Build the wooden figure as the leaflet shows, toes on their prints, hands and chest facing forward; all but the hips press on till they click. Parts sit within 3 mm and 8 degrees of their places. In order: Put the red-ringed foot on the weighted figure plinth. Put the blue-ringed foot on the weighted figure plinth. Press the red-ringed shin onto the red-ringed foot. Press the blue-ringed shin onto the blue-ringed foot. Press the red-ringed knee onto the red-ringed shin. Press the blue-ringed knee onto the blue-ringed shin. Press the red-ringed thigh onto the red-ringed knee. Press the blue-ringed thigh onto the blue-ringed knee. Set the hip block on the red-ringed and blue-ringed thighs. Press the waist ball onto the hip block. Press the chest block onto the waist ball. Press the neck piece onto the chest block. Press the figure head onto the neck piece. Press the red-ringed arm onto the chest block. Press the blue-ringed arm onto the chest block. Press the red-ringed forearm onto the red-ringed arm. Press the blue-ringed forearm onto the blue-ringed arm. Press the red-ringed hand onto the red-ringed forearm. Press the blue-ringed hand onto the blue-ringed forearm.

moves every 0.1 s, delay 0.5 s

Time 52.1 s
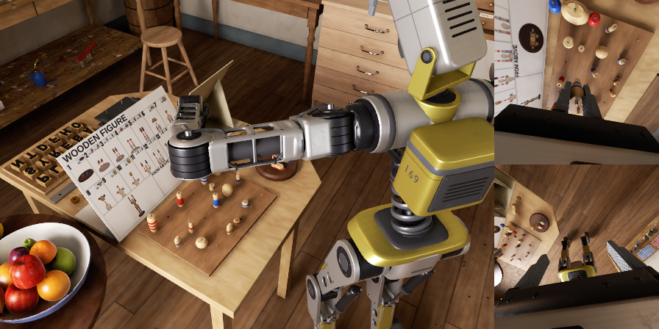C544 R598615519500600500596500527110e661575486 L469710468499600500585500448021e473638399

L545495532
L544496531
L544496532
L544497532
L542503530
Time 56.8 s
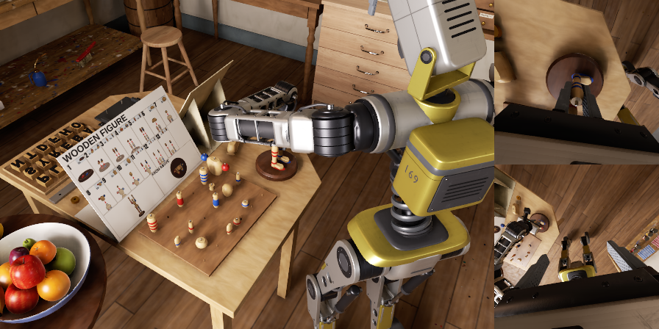C544 R598615519500600500596500527110e661575486 L530730512500600500585500448021e487662455

hold
L500488500
L500476500
L500469500
L499469497
L492477487
L484488475
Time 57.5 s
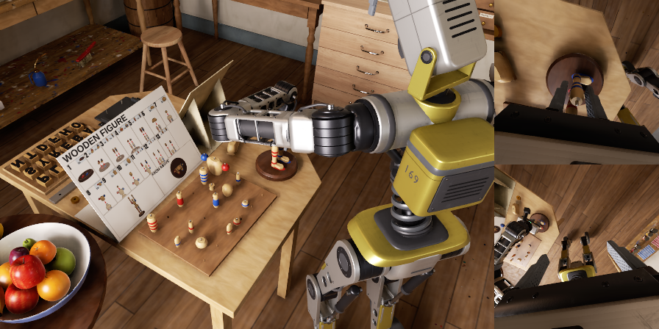C544 R598615519500600500596500527110e661575486 L530730512500600500585500448033e487661455

L478498464
L475506457
L475511454
L475513454
L476514455
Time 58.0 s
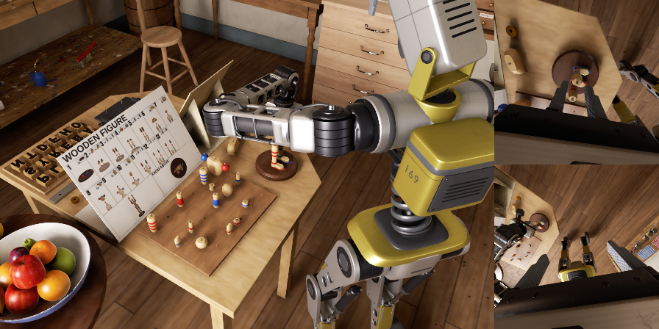C544 R598615519500600500596500527110e661575486 L527715508500600500585500448033e482655449

L477516456
L477518456
L478519455
L478519455
L479520456
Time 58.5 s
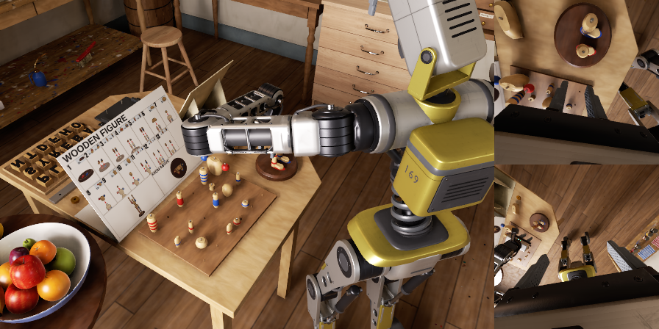C544 R598615519500600500596500527110e661575486 L514720484500600500585500448033e473651423

L479520456
L480520458
L484516466
L489511476
L494506488
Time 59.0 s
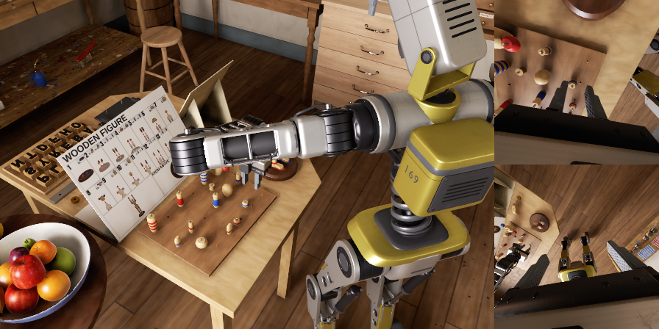C544 R598615519500600500596500527110e661575486 L502730459500600500585500448033e473641400

hold
hold
hold
hold
L501508501
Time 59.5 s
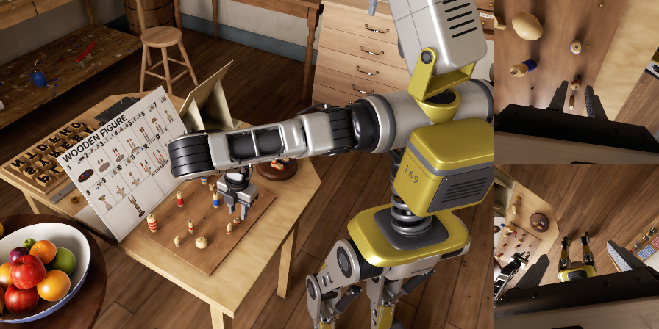C544 R598615519500600500596500527110e661575486 L493738441500600500585500448033e475634392

L501516501
L500517500
L500513500
L500507500
hold
hold
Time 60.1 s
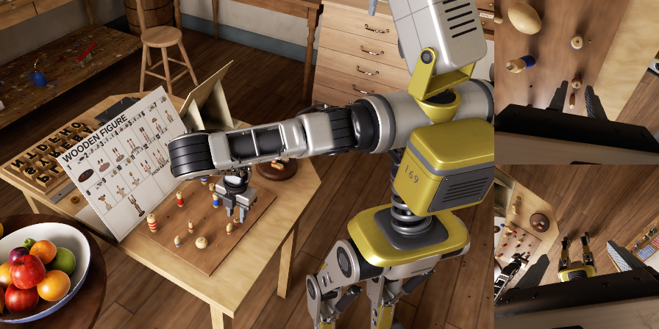C544 R598615519500600500596500527110e661575486 L494742441500600500585500448033e474636394

L500500500
hold
hold
L500500500500500500467
hold
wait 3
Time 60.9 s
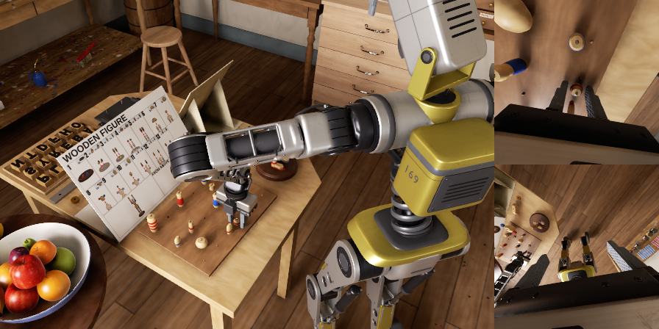C544 R598615519500600500596500527110e661575486 L494746441500600500585500448033e474638395

hold
L500490500
L501480502
L507480514
L514483528
L519483538
L522480543
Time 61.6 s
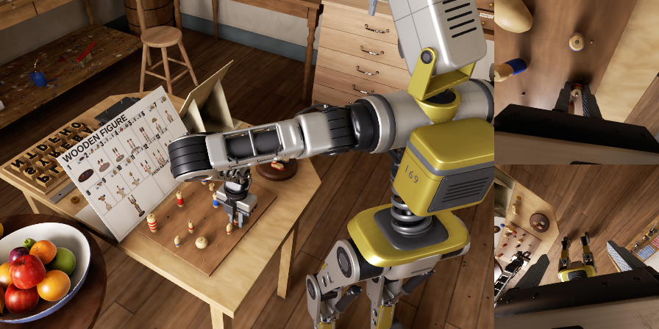C544 R598615519500600500596500527110e661575486 L494744441500600500585500448021e474637395

L523479545
L523479545e498519539
L522479546e500515544
L522479546
L523480545
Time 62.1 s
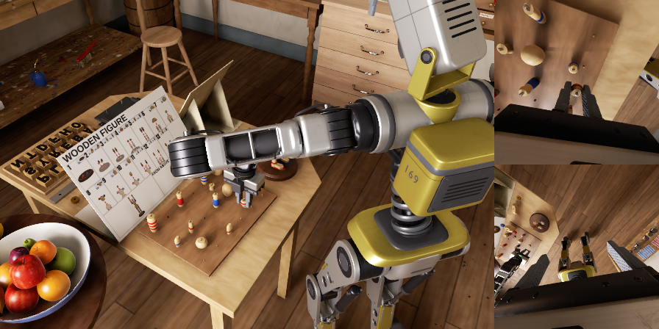C544 R598615519500600500596500527110e661575486 L501733457500600500585500448021e472642401

L523479545
L523479545
L522480543
L518484535
L512489524
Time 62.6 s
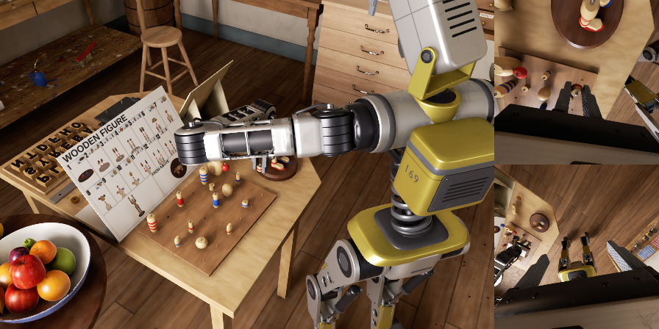C544 R598615519500600500596500527110e661575486 L514721482500600500585500448021e473651424

L506494512
L502498504
hold
hold
hold
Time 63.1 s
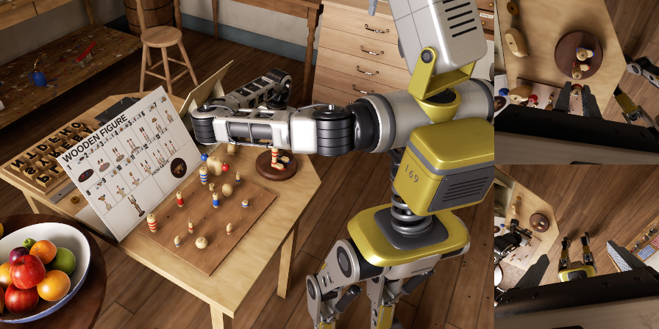C544 R598615519500600500596500527110e661575486 L524712503500600500585500448021e480653445

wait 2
L499509499
L499516499
L499517499
L500514500
L500508500
hold
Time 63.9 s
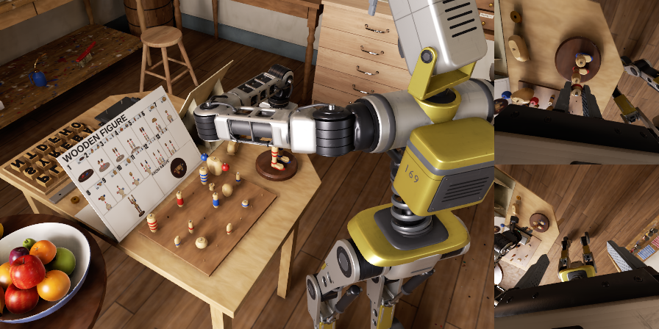C544 R598615519500600500596500527110e661575486 L524713503500600500585500448021e480654446

L500500500
hold
hold
L500504500
L500508500
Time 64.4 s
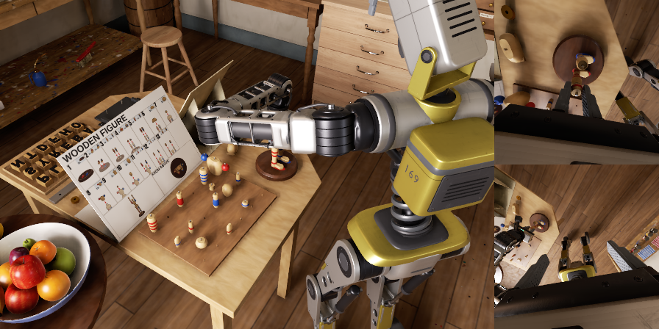C544 R598615519500600500596500527110e661575486 L524719503500600500585500448021e480656446

L500509500
L500512500
L500512499
hold
L499508499499501500500
L499508499
hold
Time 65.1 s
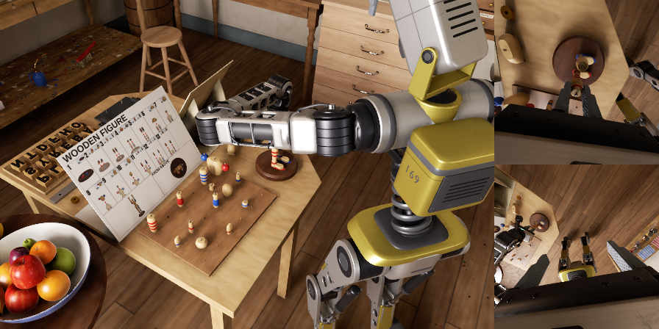C544 R599615519500600500596500527110e661574486 L524720503500600501585501448021e481657446

hold
L499505499
L499502499
L500500499
L500498499
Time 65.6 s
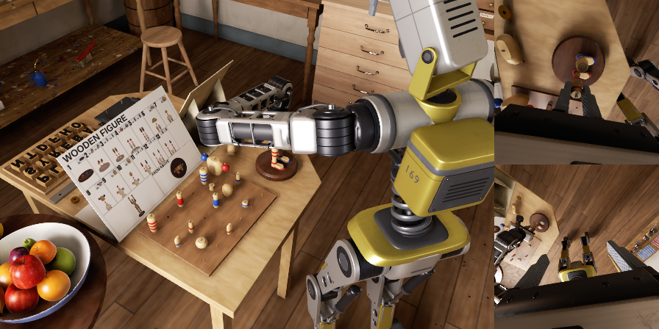C544 R599615519500600500596500527110e661575486 L524721503500600500585500447021e481657446

hold
L500497500
hold
hold
L500499500
L500500500500500500512
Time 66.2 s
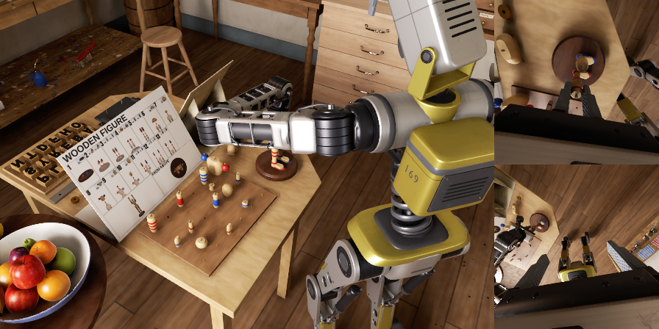C544 R598615519500600500596500527110e661575486 L524721503500600500585500447021e481657446

hold
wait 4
L500490499e498492501
L499479499
L497480496500501500500
L495489490500503500500
